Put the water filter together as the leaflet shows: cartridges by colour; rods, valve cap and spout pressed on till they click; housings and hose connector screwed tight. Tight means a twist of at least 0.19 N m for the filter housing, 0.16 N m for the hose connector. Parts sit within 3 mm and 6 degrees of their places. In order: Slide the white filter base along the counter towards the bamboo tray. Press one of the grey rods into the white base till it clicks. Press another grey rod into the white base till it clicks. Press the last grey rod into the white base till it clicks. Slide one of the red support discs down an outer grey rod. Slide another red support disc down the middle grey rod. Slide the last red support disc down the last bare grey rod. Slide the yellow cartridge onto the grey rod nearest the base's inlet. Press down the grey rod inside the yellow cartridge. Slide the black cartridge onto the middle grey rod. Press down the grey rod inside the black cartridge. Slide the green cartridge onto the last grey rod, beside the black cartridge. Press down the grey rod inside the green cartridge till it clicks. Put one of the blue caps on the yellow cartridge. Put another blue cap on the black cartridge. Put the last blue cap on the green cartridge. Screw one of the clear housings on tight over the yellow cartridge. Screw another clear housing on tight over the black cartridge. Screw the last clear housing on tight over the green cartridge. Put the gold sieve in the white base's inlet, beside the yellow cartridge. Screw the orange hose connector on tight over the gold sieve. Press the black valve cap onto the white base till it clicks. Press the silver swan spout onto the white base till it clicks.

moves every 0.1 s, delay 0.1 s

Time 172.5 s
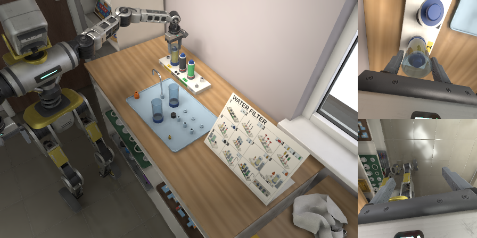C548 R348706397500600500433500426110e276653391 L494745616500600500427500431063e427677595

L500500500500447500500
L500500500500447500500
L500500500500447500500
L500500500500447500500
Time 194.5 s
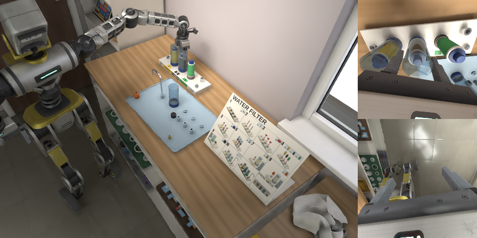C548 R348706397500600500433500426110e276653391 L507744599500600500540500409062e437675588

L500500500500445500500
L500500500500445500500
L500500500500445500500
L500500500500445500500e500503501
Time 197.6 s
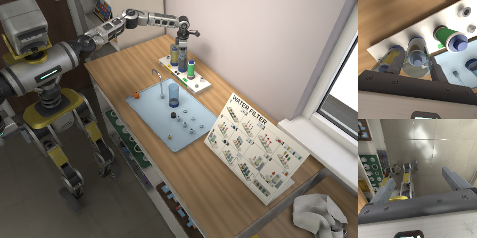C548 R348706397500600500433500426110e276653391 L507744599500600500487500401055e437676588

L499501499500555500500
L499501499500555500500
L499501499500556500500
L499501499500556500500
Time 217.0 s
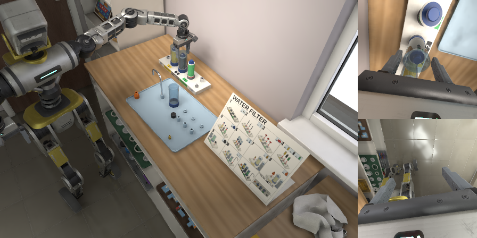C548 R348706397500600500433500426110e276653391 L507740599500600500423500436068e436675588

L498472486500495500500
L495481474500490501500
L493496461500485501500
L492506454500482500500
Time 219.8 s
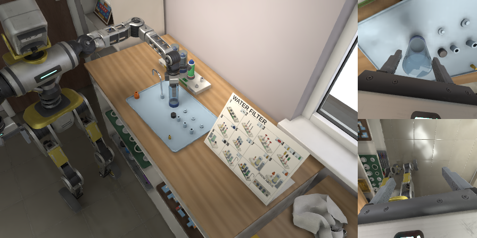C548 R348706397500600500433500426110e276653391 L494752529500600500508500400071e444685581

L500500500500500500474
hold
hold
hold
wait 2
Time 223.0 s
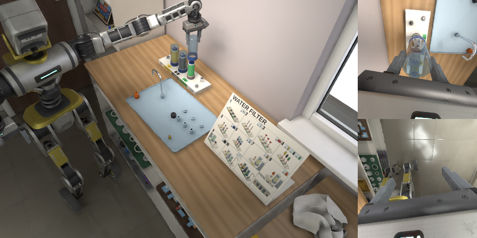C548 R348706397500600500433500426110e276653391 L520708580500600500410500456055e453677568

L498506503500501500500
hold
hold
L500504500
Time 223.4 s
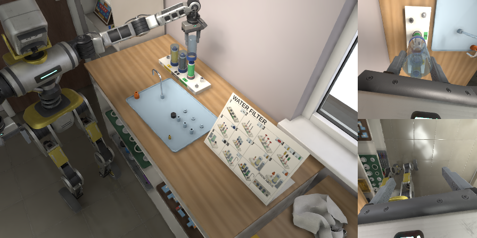C548 R348706397500600500433500426110e276653391 L519710582500600500409500458055e452678571

L500509500
L500511500
L500511500
L500516500
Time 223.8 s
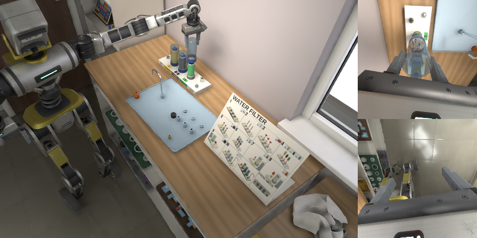C548 R348706397500600500433500426110e276653391 L519714582500600500409500458055e451680572

L500522500
L500529500
L500535500
L500537500
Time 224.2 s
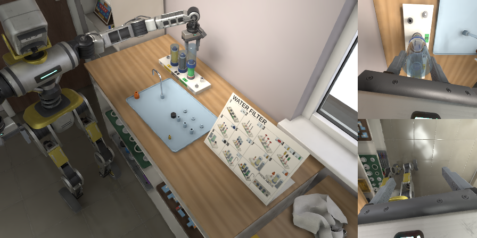C548 R348706397500600500433500426110e276653391 L519725582500600500409500458055e449682575

L500536500
L500531500
L499525501
L500516500
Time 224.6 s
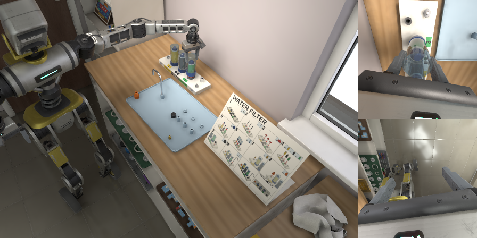C548 R348706397500600500433500426110e276653391 L519740582500600500409500458055e447685577

L500508500
hold
hold
hold
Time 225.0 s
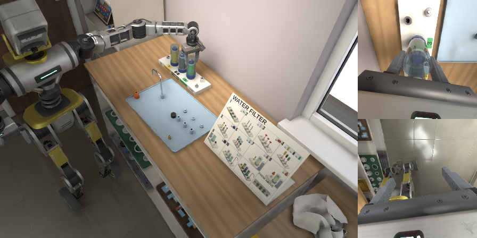C548 R348706397500600500433500426110e276653391 L519743582500600500409500458055e447686577

L499501499500501500504
L499501499500504500500
L500501499500519500500
L500501499500536500500
L499501499500545500500
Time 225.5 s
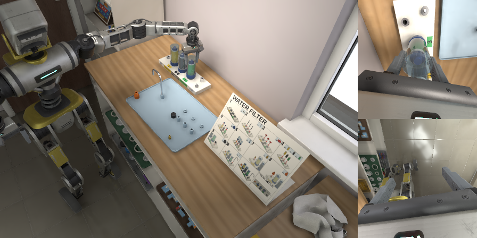C548 R348706397500600500433500426110e276653391 L519743582500600500403500476055e447686577

L499501499500547500500
L499501499500547500500
L499501499500547500500
L499501499500547500500
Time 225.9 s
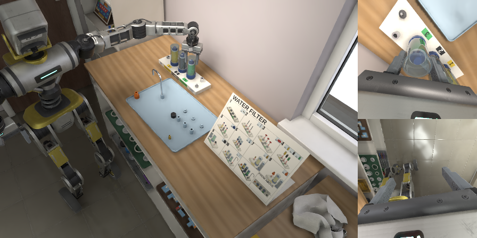C548 R348706397500600500433500426110e276653391 L519743582500600500410500543056e447686577

L499501499500547500500
L499501499500547500500
L499501499500544500510
L499501499500529500507
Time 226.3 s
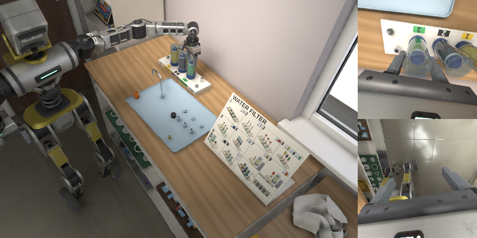C548 R348706397500600500433500426110e276653391 L520743582500600500457500590056e447686577

L499501499500509500500
L500500501500482500500
L500500501500461500500
L500500500500451500500
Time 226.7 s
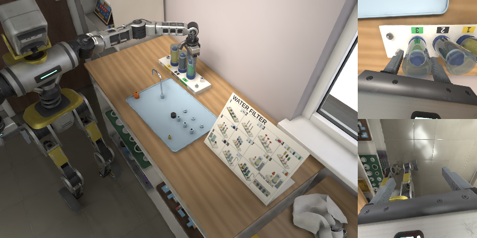C548 R348706397500600500433500426110e276653391 L519743582500600500455500589063e447686577

L500499500500449500500
L500499500500449500500
L500500500500449500500
L500500499500449500500
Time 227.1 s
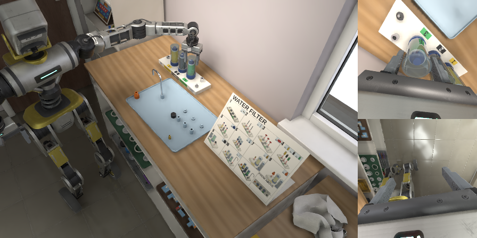C548 R348706397500600500433500426110e276653391 L519743582500600500406500533063e447686577

L500500499500449500500
L500500500500450500500
L500500500500450500500
L500500500500449500500
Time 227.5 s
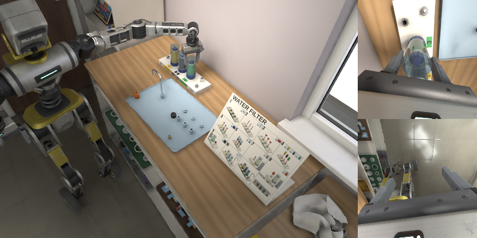C548 R348706397500600500433500426110e276653391 L519743582500600500409500459063e447686577

L500500500500449500500
L500500500500449499500
L500500500500449499500
L500500500500449500500
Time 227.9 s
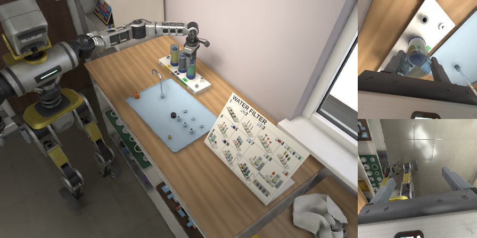C548 R348706397500600500433500426110e276653391 L519743582500600500462500407063e447686577

L500500500500449500500
L500500500500449500500
L500500500500449500500
L500500500500450500500
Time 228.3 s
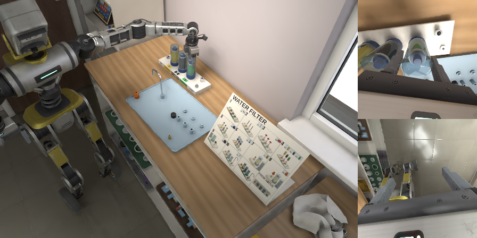C548 R348706397500600500433500426110e276653391 L519743582500600500537500407063e447686577

L500500500500450500500
L500500500500449500500
L500500500500449500500
L500500500500449500500
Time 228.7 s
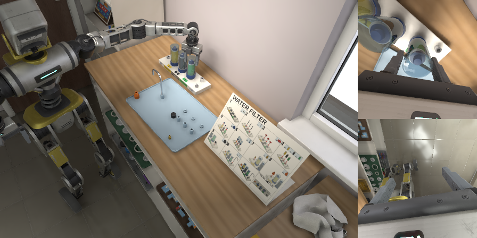C548 R348706397500600500433500426110e276653391 L519743582500600500591500458063e447686577

L500500500500453500488
L500500500500472500500e501498500
hold
L499500500500500500500
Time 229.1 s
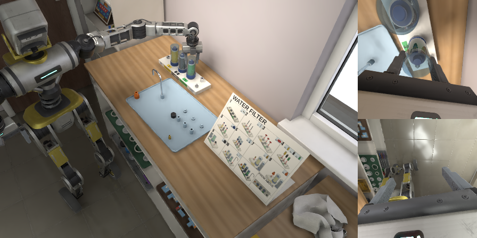C548 R348706397500600500433500426110e276653391 L519743582500600500599500510055e447686577

L499500500500501500494
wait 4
L499501500500524500500
L499501500500547500500
L499501500500555500500
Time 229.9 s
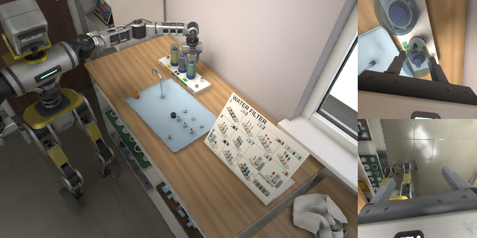C548 R348706397500600500433500426110e276653391 L519743582500600500600500497055e447686577

L499501500500556500500
L499501500500556500500
L500501500500556500500
L500501500500556500500
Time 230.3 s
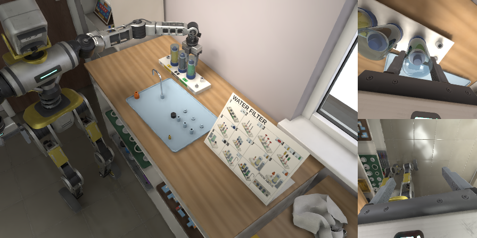C548 R348706397500600500433500426110e276653391 L519743582500600500567500425055e447686577

L500501500500556500500
L500501500500555500500
L500501500500555500500
L500501500500555500500
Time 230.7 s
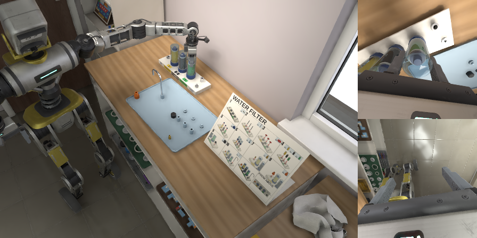C548 R348706397500600500433500426110e276653391 L519743582500600500490500401055e447686577

L500501499500555500500
L500501499500555500500
L500501499500555500500
L500501499500555500500
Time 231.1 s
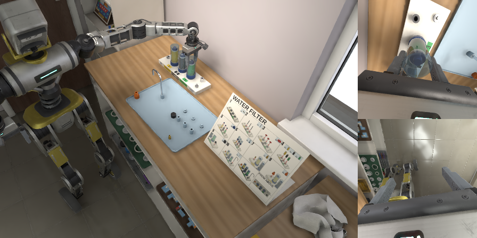C548 R348706397500600500433500426110e276653391 L519744582500600500420500440055e447686577

L500501499500555500500
L500501499500555500500
L499501499500556500500
L499501499500556500500
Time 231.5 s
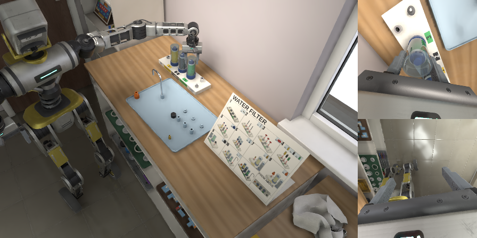C548 R348706397500600500433500426110e276653391 L519744582500600500402500517055e448687576

L499501499500555500500
L499501499500555500500
L499501499500551500510
L499501499500534500508
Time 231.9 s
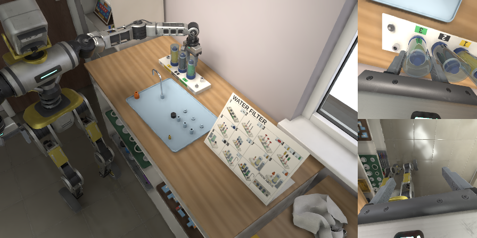C548 R348706397500600500433500426110e276653391 L520744582500600500446500584055e448687576

L500500499500511499500
L500499500500482499500
L500500501500460500500
L500500501500451500500
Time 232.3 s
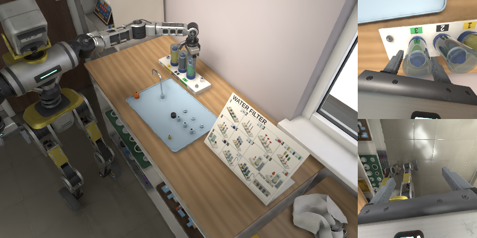C548 R348706397500600500433500426110e276653391 L519744582500600500463500593063e447686577

L500500500500449500500
L500500500500449500500
L500500500500449500500
L500500500500449500500e499496502
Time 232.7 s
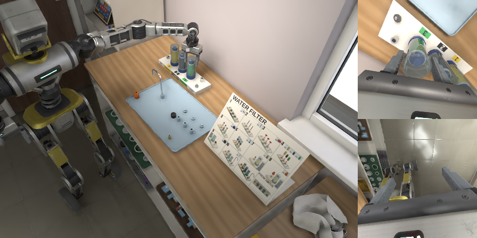C548 R348706397500600500433500426110e276653391 L519744582500600500409500542063e447687577

L500500500500449500500
L500499500500449500500
L500500500500449500500
L500500500500450499500
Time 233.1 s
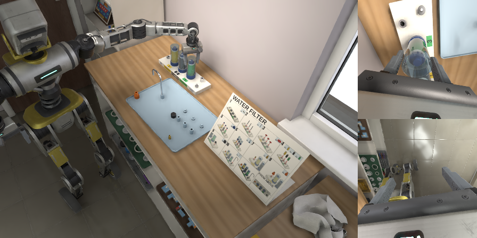C548 R348706397500600500433500426110e276653391 L519744582500600500405500468063e447686577

L500500500500450499500
L500500500500449500500
L500500500500449500500
L500500500500449500500
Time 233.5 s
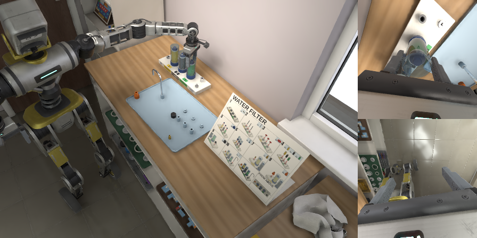C548 R348706397500600500433500426110e276653391 L519744582500600500454500411063e447686577

L500500500500449500500
L500500500500449500500
L500500500500449500500
L500500500500449500500
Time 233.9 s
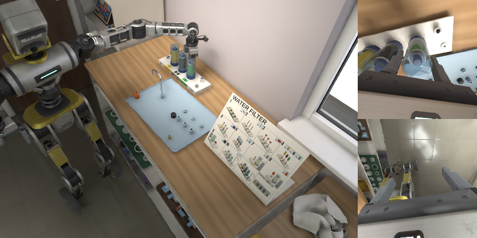C548 R348706397500600500433500426110e276653391 L519744582500600500528500404063e447686577

L500500500500449500500
L500500500500450500500
L500500500500450500500
L500500500500449500500
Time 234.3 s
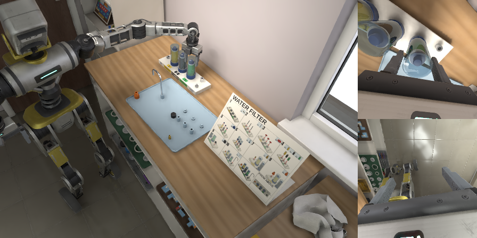C548 R348706397500600500433500426110e276653391 L519744582500600500586500450063e447686577

L500500500500453500487
L500500500500472500500
hold
L499500500500500500500
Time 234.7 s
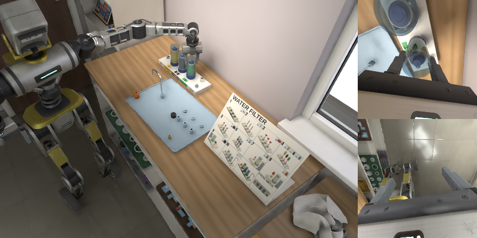C548 R348706397500600500433500426110e276653391 L519744582500600500600500509054e447686577

hold
hold
L499500500500524500500
L499500500500547500500
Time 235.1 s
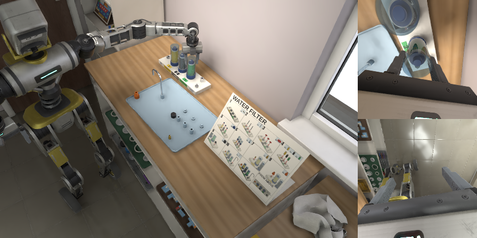C548 R348706397500600500433500426110e276653391 L519744582500600500600500506054e447686577

L499501500500555500500
L499501500500555500500
L499501500500556500500
L499501500500557500500
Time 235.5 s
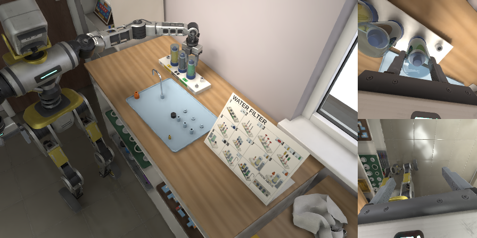C548 R348706397500600500433500426110e276653391 L519744582500600500574500433054e447686577

L499501500500556500500
L499501500500556500500
L500501500500556500500
L500501500500556500500
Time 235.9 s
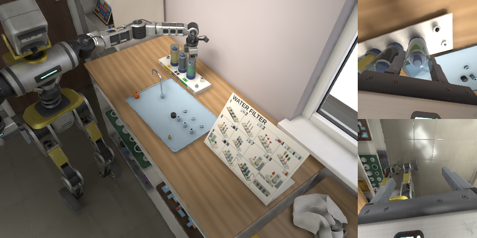C548 R348706397500600500433500426110e276653391 L519744582500600500501500400054e447686577

L500501500500556500500
L500501499500556500500
L499501499500555500500
L499501499500555500500
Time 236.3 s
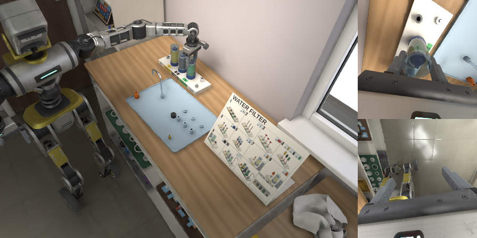C548 R348706397500600500433500426110e276653391 L519744582500600500427500432054e447687577

L499501499500555500500
L499501499500555500500
L499501499500555500500
L499501499500555500500
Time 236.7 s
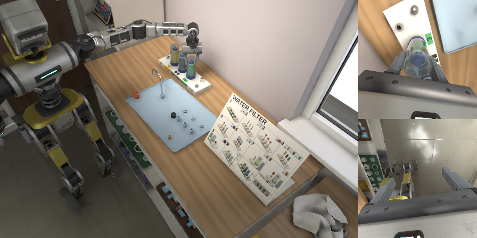C548 R348706397500600500433500426110e276653391 L519744582500600500400500507054e447687577

L499501499500555500500
L499501499500555500500
L499501499500555500500
L499501499500552500510
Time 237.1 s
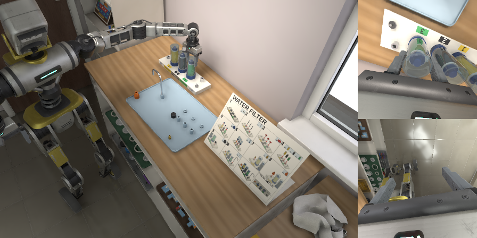C548 R348706397500600500433500426110e276653391 L519744582500600500438500578054e447687577

L499500499500534500509
L500500500500511500500
L500500501500483500500
L500500500500460500500e501497501
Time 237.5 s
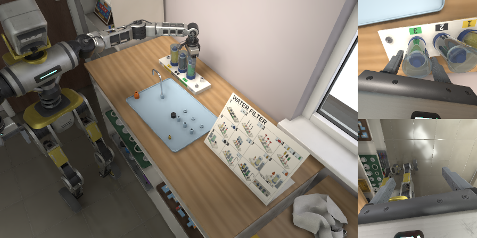C548 R348706397500600500433500426110e276653391 L519745582499600500469500595063e447687577

L500500500500450499500
L501499500500449499500
L500500500500449500500
L500500499500449500500
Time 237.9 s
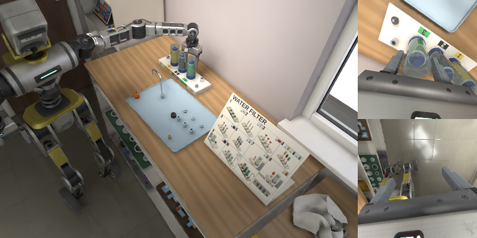C548 R348706397500600500433500426110e276653391 L519744582500600500414500551063e447686577

L500500500500449500500
L500500501500449500500
L500500500500449500500
L500500500500450500500
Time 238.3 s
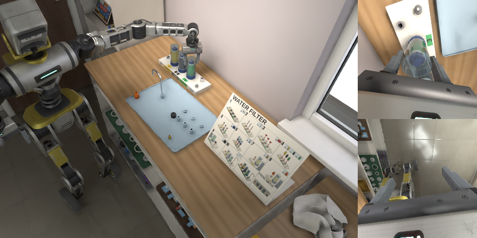C548 R348706397500600500433500426110e276653391 L519745582500600500403500477063e447686577

L500500500500450500500
L500500500500449500500
L500500500500449500500
L500500500500449500500
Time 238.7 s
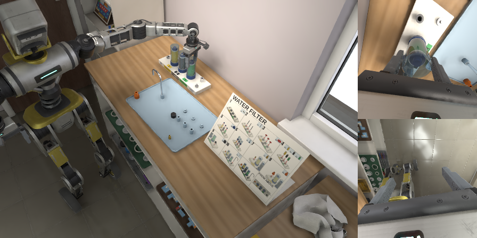C548 R348706397500600500433500426110e276653391 L519745582500600500446500416063e447686577

L500500500500449500500
L500500499500449500500
L500500499500450500500
L500500500500450500500
